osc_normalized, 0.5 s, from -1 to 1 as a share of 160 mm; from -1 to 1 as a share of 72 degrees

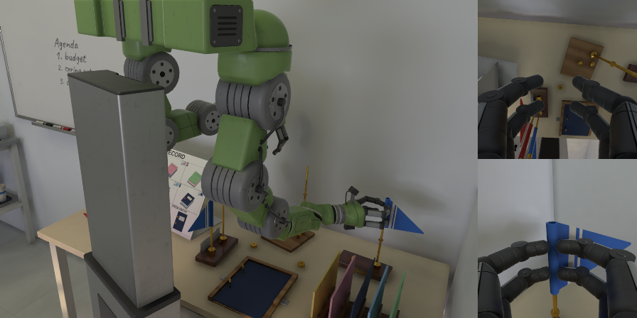R 621 -246 235, 85 -53 -1, -53 -85 1, 7, tips 18 -16 130, 18 7 130, -18 7 130, -18 -16 131. L 547 195 333, 0 0 -100, 35 -94 0, 34, tips 18 25 147, 18 -25 146, -18 -25 146, -18 25 146. Base. Camera -428 -737 815, 62 70 -36, 75 -66 2

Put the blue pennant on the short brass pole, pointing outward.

[0.000, 0.004, -0.235, -0.001, -0.002, -0.001, 1.00, 0.000, 0.000, 0.000, 0.000, 0.000, 0.000, 0.000, 0.000, 0.000, 0.000, 0.000, 0.000, 0.000, 0.000, 0.000, 0.000, 0.000, 0.000, 0.45, 0.000, 0.000, 0.000, 0.000, 0.000, 0.000, 0.000, 0.000, 0.000, 0.000, 0.000, 0.000, 0.000, 0.000, 0.000]
